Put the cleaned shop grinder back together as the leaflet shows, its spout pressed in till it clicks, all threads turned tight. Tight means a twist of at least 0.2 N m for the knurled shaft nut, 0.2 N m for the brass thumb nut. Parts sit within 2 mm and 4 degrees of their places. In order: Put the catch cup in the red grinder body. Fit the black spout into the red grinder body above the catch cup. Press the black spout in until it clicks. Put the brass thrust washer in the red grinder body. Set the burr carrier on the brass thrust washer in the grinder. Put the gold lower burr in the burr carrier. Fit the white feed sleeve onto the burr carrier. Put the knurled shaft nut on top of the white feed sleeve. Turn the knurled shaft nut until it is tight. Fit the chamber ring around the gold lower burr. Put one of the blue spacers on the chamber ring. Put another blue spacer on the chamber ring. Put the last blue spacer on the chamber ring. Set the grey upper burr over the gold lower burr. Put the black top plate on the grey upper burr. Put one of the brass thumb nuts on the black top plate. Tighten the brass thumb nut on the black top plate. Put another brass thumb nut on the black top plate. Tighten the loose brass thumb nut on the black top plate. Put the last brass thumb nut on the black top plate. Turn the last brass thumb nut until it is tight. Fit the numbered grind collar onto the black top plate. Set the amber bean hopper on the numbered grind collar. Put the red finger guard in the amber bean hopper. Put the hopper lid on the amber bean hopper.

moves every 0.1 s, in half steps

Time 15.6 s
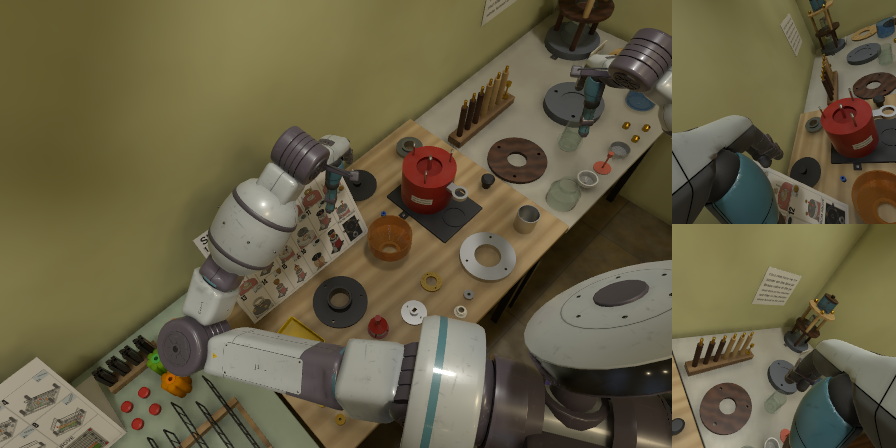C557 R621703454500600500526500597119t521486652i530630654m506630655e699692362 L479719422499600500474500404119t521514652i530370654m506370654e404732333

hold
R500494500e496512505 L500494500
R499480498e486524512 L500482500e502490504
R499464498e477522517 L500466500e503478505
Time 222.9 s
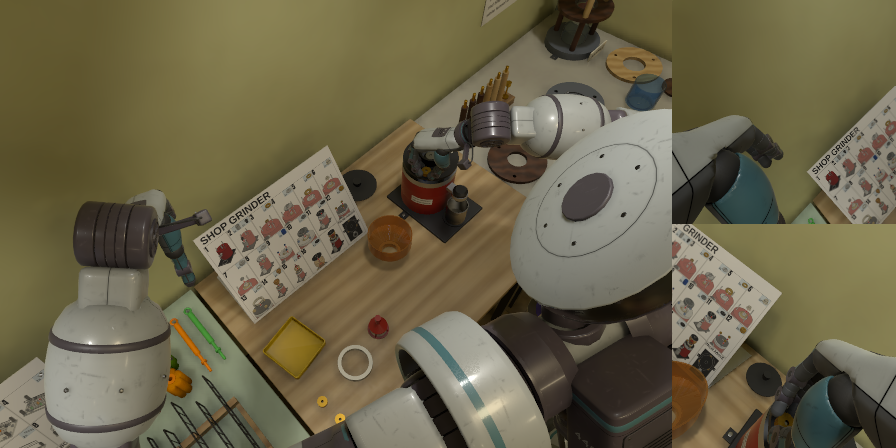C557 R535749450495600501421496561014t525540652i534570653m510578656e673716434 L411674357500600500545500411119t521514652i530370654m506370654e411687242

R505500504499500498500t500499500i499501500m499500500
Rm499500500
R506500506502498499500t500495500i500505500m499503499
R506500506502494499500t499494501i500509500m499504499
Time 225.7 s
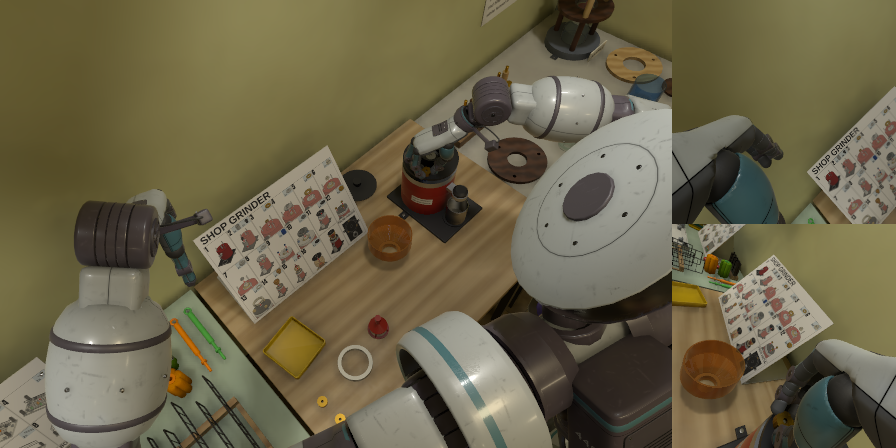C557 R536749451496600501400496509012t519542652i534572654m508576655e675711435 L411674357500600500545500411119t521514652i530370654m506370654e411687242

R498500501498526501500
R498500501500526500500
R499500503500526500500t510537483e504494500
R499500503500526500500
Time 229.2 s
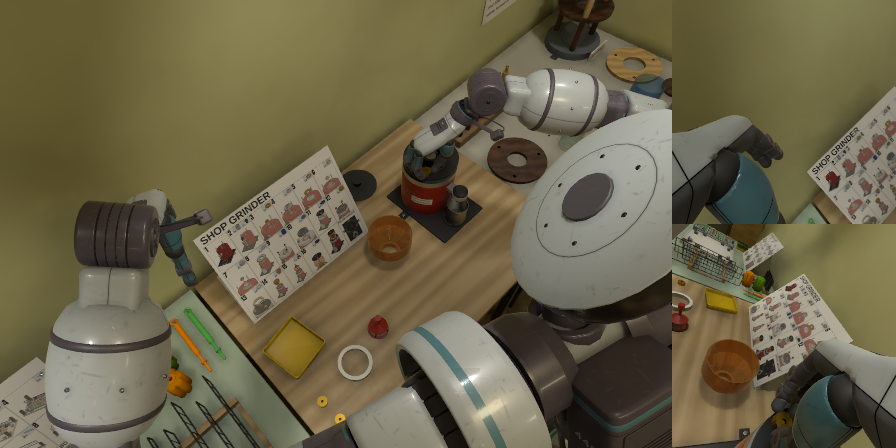C557 R536748451496600501402496482018t521539654i534576655m509577655e672710437 L411674357499600500545500411119t521514652i530370654m506370654e411687242

R500504500500502500500t503530488i497486494m499485493
Rt505539483i497481493m499480491
R499502498500504500500
R497500499500506500500
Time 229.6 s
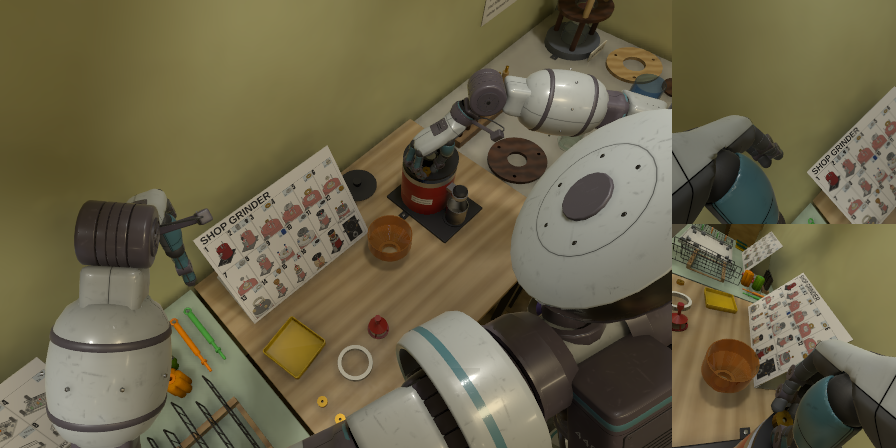C557 R536749451496600501402496483013t521542653i535574654m510576654e673710437 L411674357499600499545500411119t521514652i530370654m506370654e411687242

R499500498498508501500m498481491
R499500498498514501500
R499500498500522500500
R499500498500526500500
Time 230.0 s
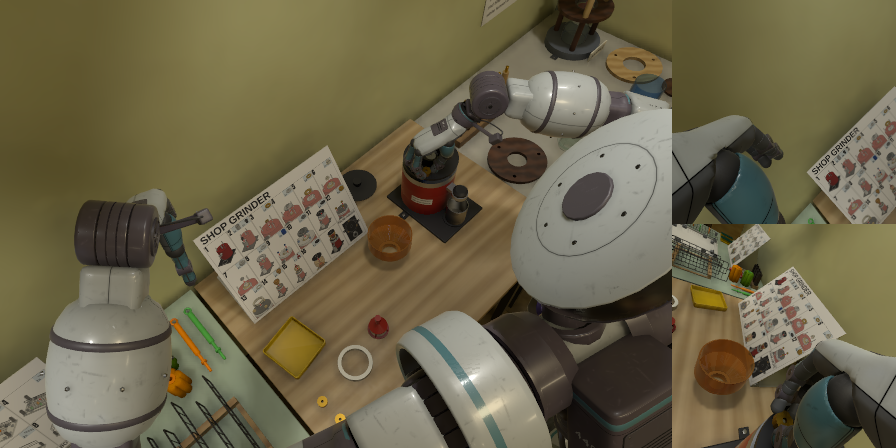C557 R536749451496600501400496493013t519542653i535573654m509576654e674710436 L411674357499600499545500411119t521514652i530370654m506370654e411687242

R497500499498528501500
R498500501498528501500t510537483i496485494
R498500501500526500500
R499500503500526500500
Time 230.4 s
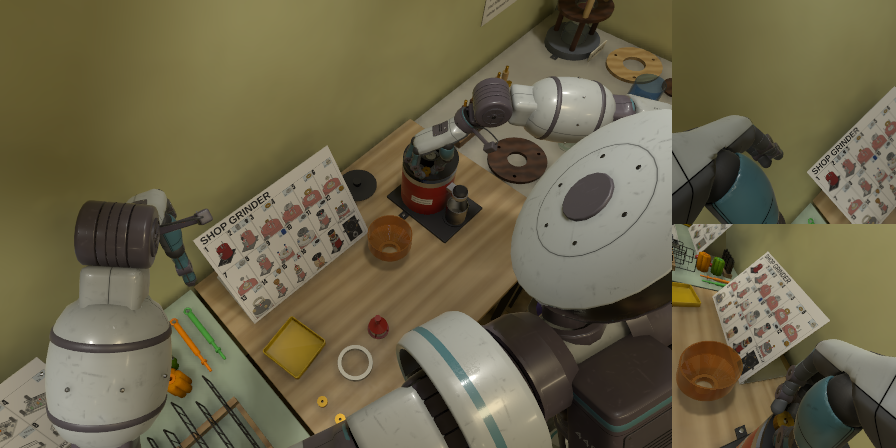C557 R536749451496600501401496513013t517541652i534573653m509577654e675710435 L411674357499600500545500411119t521514652i530370654m506370654e411687242

R499500503498528501500
R499500503498528501500t512538483m498478490
R499500503500528500500e502498499
R500500504500528500500
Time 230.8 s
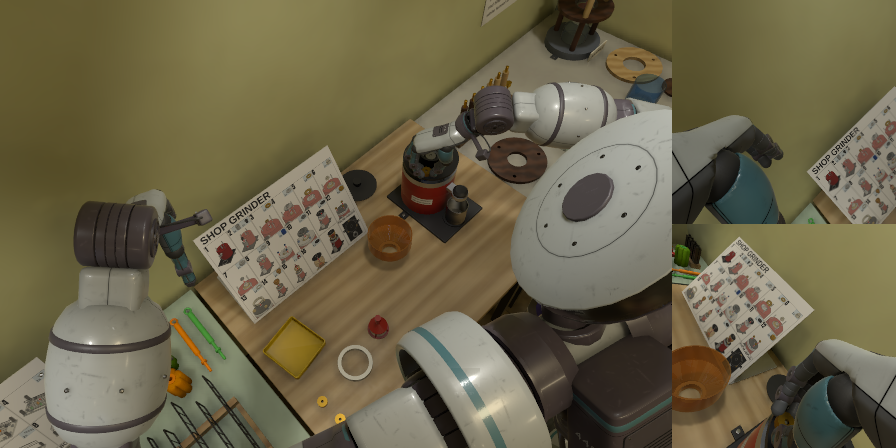C557 R535749450496600500405496530012t520542652i534571653m510578655e676711435 L411674357500600500545500411119t521514652i530370654m506370654e411687242

R501500506500528500500
R501500506500528500500
R501500506500528500500
R501500506500528500500t512537484i497489496m498476489
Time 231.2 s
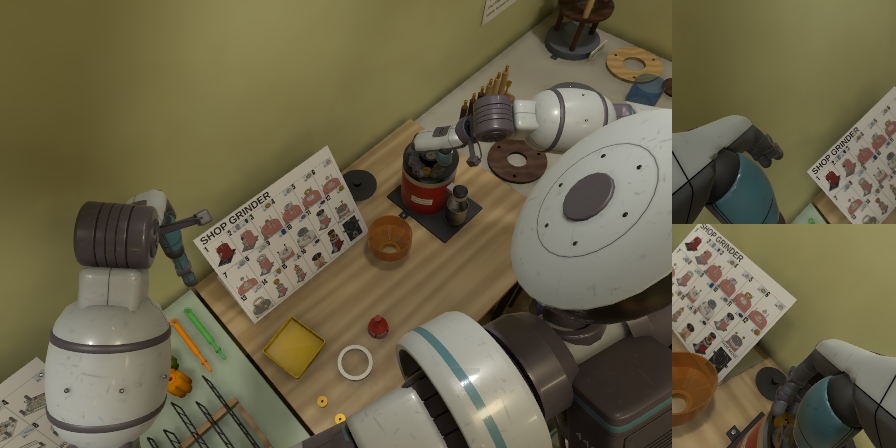C557 R535749450495600501413496550012t518542652i534570653m509578655e675712434 L411674357500600500545500411119t521514652i530370654m506370654e411687242

R501500506497526499500
R500500504499518498500
R502500504t514537484i497487495
hold
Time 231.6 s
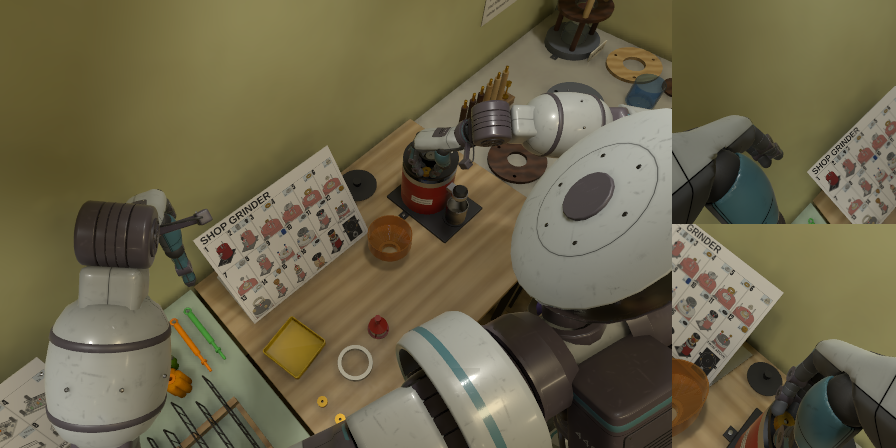C557 R535749450496600501420496559012t517542652i533571653m511578655e673714435 L411674357500600500545500411119t521514652i530370654m506370654e411687242

R502500504500502500500
Rt516537484m496476488
Rt512528489i498491496m497481491
Rt504510498i499497499m500494498
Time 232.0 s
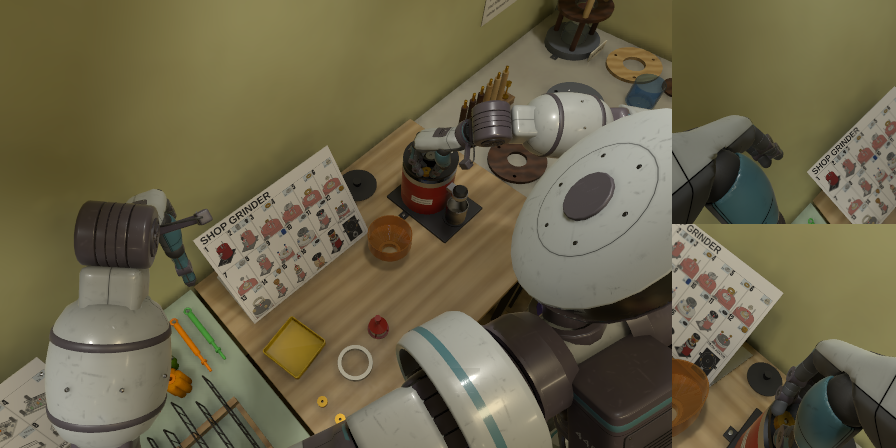C557 R535749450495600501420496559011t517542652i534571653m507577654e674714435 L411674357500600500545500411119t521514652i530370654m506370654e411687242

Rt500499500i499500500m503501501
Ri500501500m502502500
Rt501500500
Rt501500500i500501500m501501500
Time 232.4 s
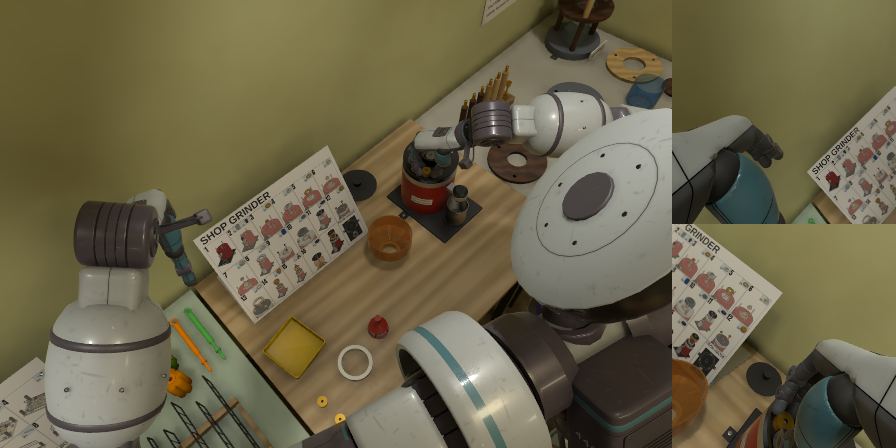C557 R535749450495600501420496560016t516540652i534573654m510580655e673714435 L411674357500600500545500411119t521514652i530370654m506370654e411687242

R502500504t501498500i499503500m501503500
Rt502493500i499507500m500506500
Rt504493500i499509500m499505499
Rt503496501i500508501m498501500
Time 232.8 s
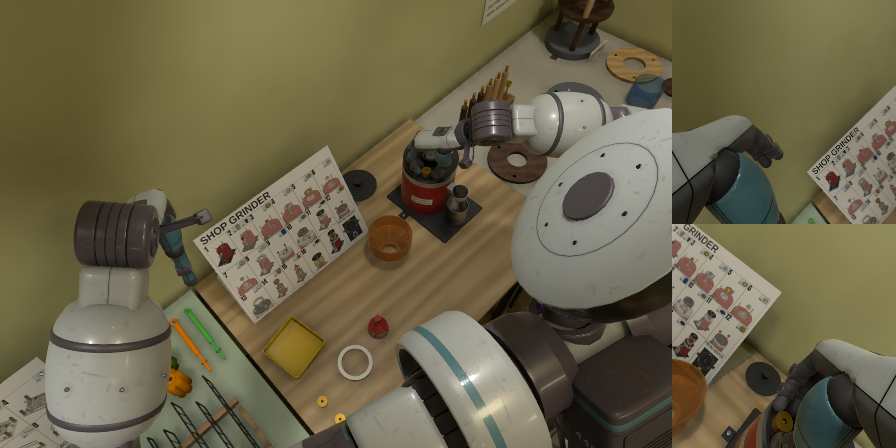C557 R536749451496600501420496560028t519534653i533580654m511585655e673713435 L411674357500600499545500411119t521514652i530370654m506370654e411687242

R500498500t502499501i500504501m499498500
R499482498i500500501
R496468493500498500500t501498500i500501500m500501500
R479476470500492500500e478494514
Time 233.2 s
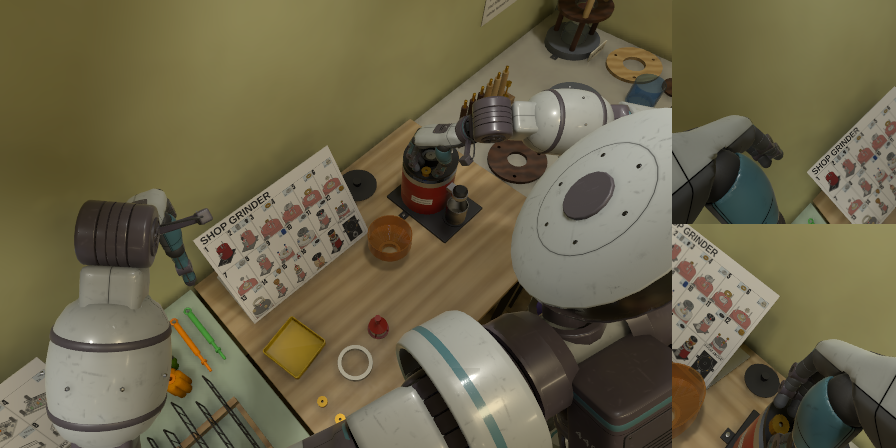C557 R535745450496600501420496560030t520533653i533583655m510583655e673712436 L411674357499600499545500411119t521514652i530370654m506370654e411687242

R462496446499484498500e462506518
R450516427499474498500e450520518
R442528418500468500500e444530514
R440532414500466500500e440534514
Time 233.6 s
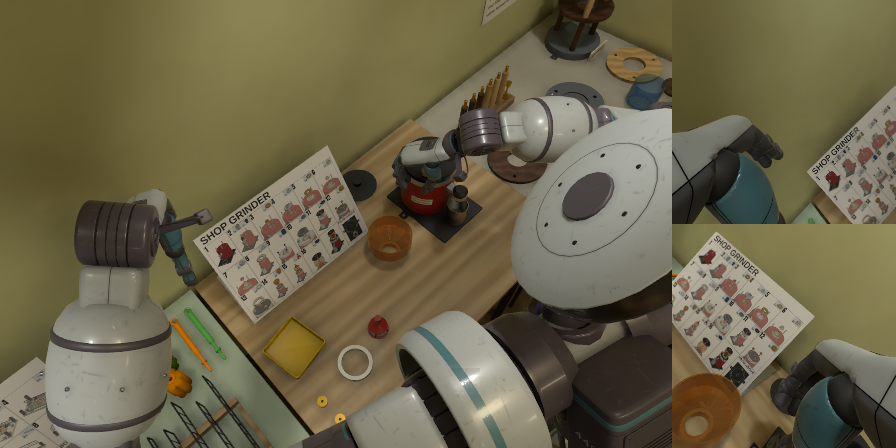C557 R525747436496600500411497545034t521531653i533585655m510585655e663716440 L411674357499600499545500411119t521514652i530370654m506370654e411687242

R443530415500466500500e436532512
R445532414500466500500e435532510
R444532412500468500500e432532509
R444534412497468499500
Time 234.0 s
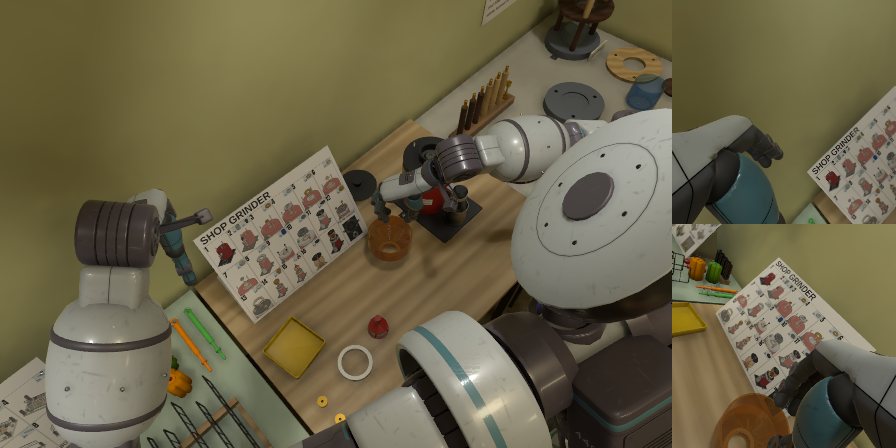C557 R512754417497600500402497521034t521531653i533585655m510585655e648723442 L411674357499600499545500411119t521514652i530370654m506370654e411687242

R445532414497466499500
R446532413500466500500
R448532412500466500500
R449532409500466500500e421524497
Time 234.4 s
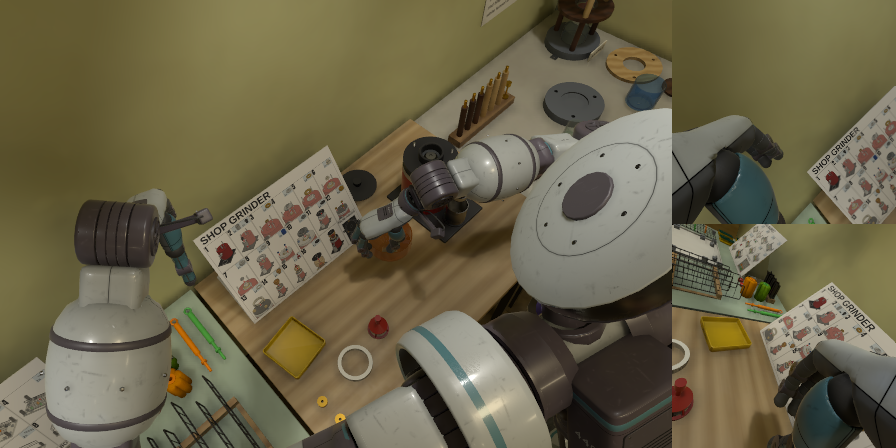C557 R501761400498600499400498498034t521531653i533585655m510585655e631730443 L411674357499600499545500411119t521514652i530370654m506370654e411687242

R449530409500468500500e420522495
R452530410500468500500e418524492
R453532409500466500500e418524487
R452530407500466500500e416522484
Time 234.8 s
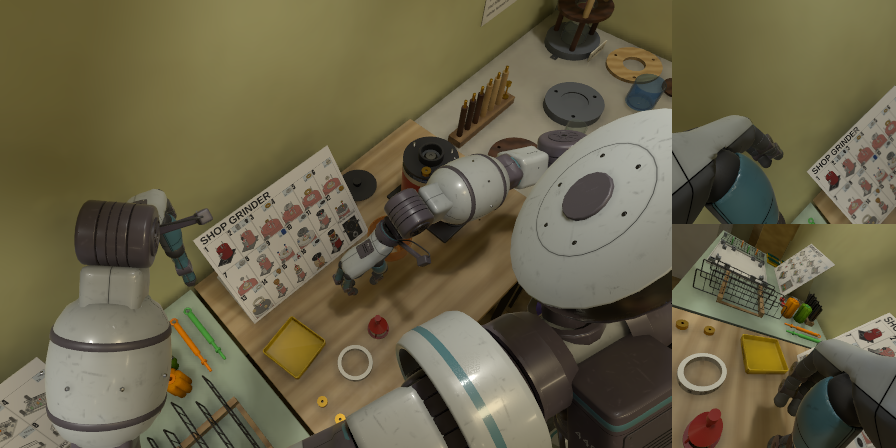C557 R489769378499600500405499470034t521531653i533585655m510585655e612735441 L411674357499600499545500411119t521514652i530370654m506370654e411687242

R454530407498468501500e414520480
R456530406498468501500
R456528406500466500500
R458528405500466500500
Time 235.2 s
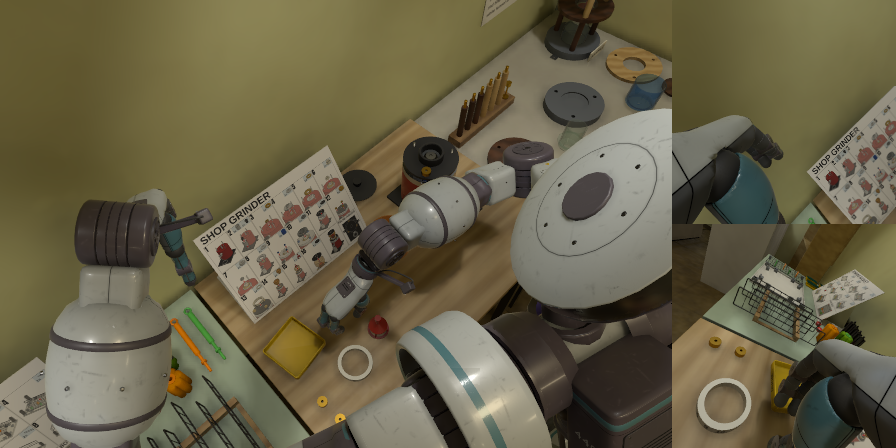C557 R478775357500600500415500447034t521531653i533585655m510585655e592739437 L411674357499600499545500411119t521514652i530370654m506370654e411687242

R458528405500468500500
R460528404500468500500
R460528405501468502500
R461526407499474503500
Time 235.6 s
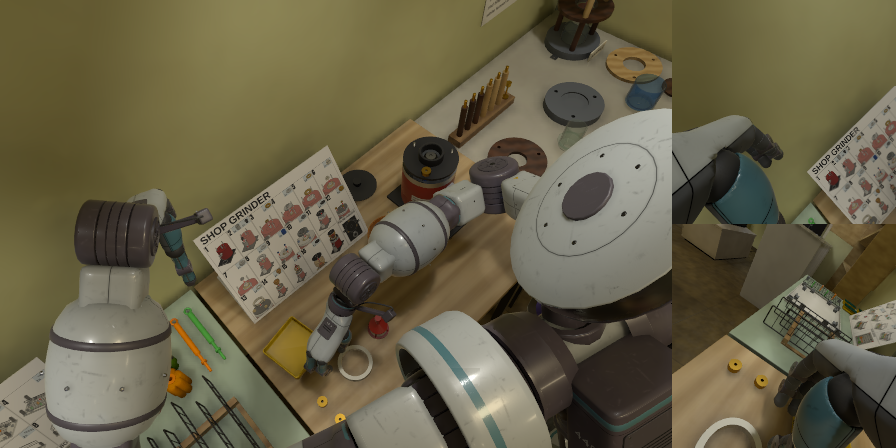C557 R470781339501600500429501430034t521531653i533585655m510585655e572742428 L411674357499600499545500411119t521514652i530370654m506370654e411687242

R465522414498480501500
R473518433500488500500e445504461
R483512455
R492506477
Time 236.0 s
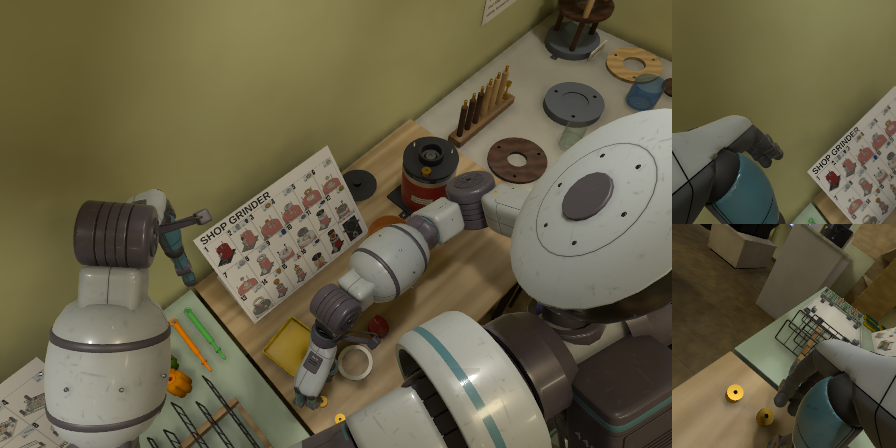C557 R462786322501600501439501421034t521531653i533585655m510585655e559743419 L411674357499600499545500411119t521514652i530370654m506370654e411687242

hold
hold
hold
R501512493
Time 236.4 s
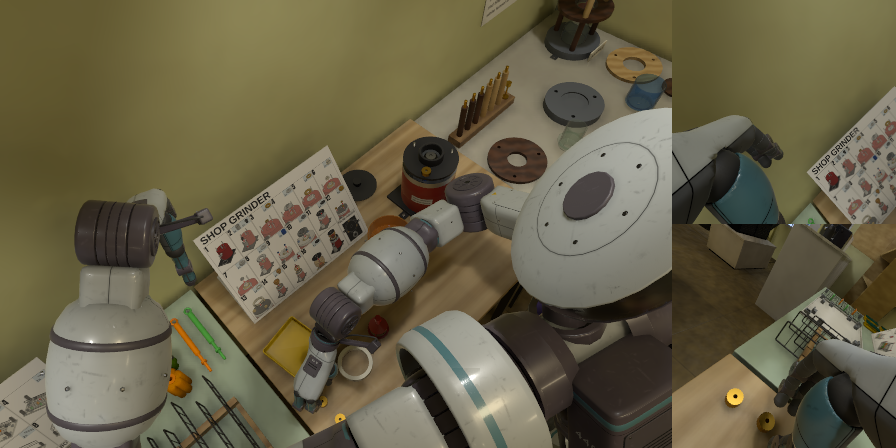C557 R462786321500600500438500421034t521531653i533585655m510585655e559744418 L411674358499600499545500411119t521514652i530370654m506370654e411687242

R501528486
R501538486498500501500e512540475
R501540488e522556465
R502536495e519544472
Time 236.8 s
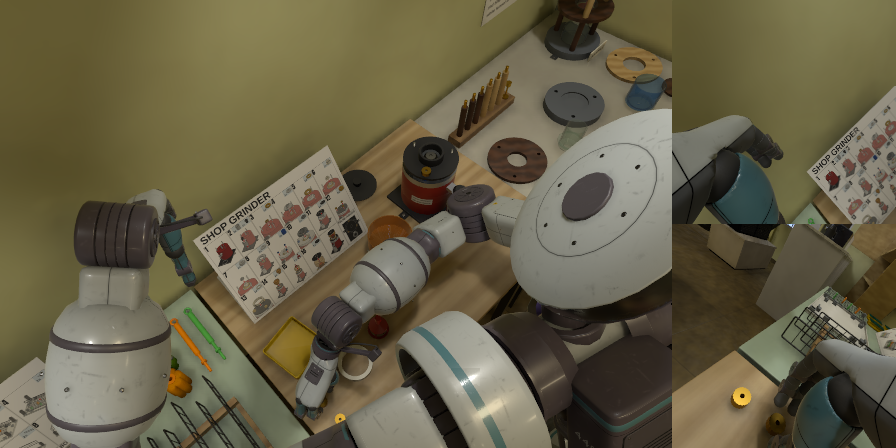C557 R463794318500600499438500421034t521531653i533585655m510585655e562752413 L411674357500600499545500411119t521514652i530370654m506370654e411687242

R501524497
R500514500
hold
Rt500502500i500499500m499497500
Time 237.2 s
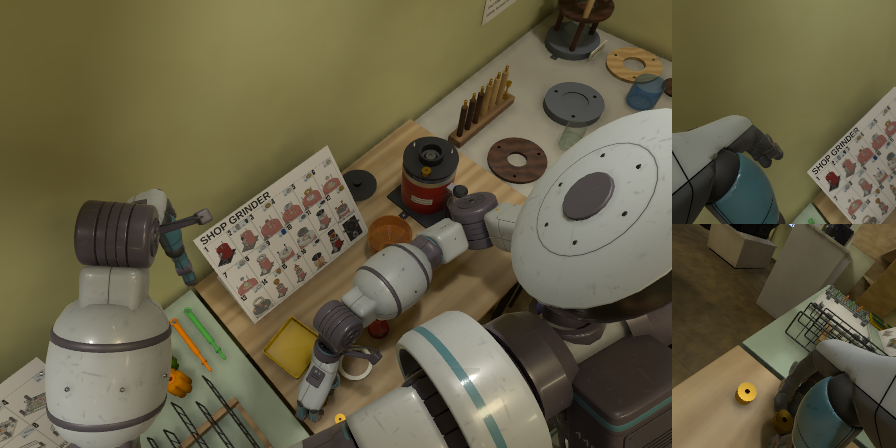C557 R463797318500600500438500421034t521531653i533585655m510585655e563754412 L411674357499600500545500411119t521514652i530370654m506370654e411687242

Rt500505500i500495500m499494500
hold
Rt500505500i500495500m500494500
Rt500505500i500495500m500494500
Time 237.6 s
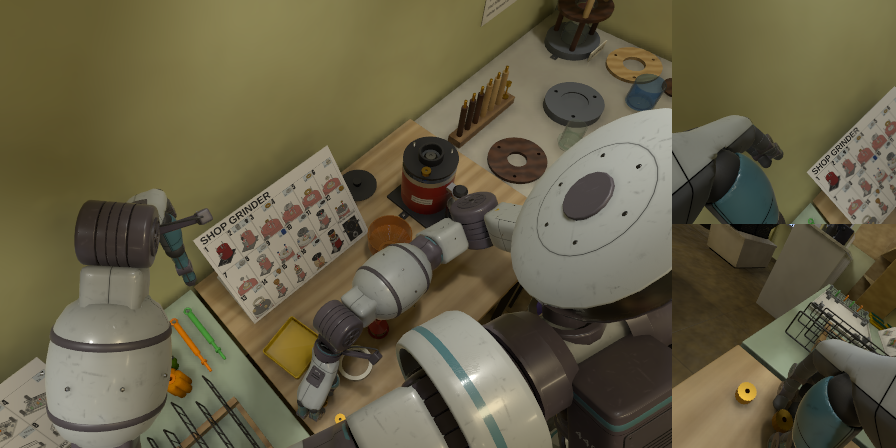C557 R463797318500600500438500421025t521534653i533580655m509579655e563754412 L411674357499600499545500411119t521514652i530370654m506370654e411687242

Rt500505500i500495500m500494500
Rt500506500i500495500m500494500
Rt500507500i500495500m500494500
Rt500506498i500498499m500498498
